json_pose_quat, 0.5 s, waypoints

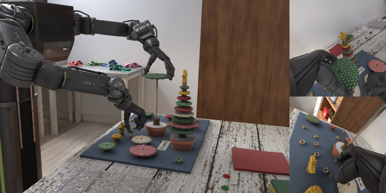R 486 -80 52, -7 11 -99, 64 76 4, 25, tips 13 20 105, 20 58 106, 6 58 105, -9 34 55, -18 33 50. L 552 -5 240, -6 -34 -94, -98 18 0, 81, tips 13 13 102, 18 -90 104, 3 -90 105, -10 -84 102, -24 -84 88. Base. Camera 843 -1085 409, -29 93 -22, 95 30 1
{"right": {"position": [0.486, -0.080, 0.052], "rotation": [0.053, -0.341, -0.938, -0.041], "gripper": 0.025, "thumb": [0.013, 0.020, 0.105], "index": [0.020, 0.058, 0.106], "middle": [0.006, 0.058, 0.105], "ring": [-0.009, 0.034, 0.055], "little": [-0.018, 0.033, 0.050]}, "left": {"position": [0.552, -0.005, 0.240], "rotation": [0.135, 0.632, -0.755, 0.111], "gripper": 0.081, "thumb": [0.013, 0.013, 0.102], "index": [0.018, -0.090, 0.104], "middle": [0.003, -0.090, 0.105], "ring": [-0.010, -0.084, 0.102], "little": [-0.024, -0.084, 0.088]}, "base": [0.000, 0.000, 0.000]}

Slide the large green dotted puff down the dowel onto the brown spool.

{"right": {"gripper": 0.026, "middle": [0.006, 0.059, 0.106], "ring": [-0.009, 0.034, 0.056], "little": [-0.018, 0.033, 0.049]}, "left": {"position": [0.552, -0.005, 0.151], "gripper": 0.076, "thumb": [0.013, 0.000, 0.106], "index": [0.017, -0.083, 0.106], "middle": [0.003, -0.085, 0.106], "ring": [-0.010, -0.083, 0.103]}}
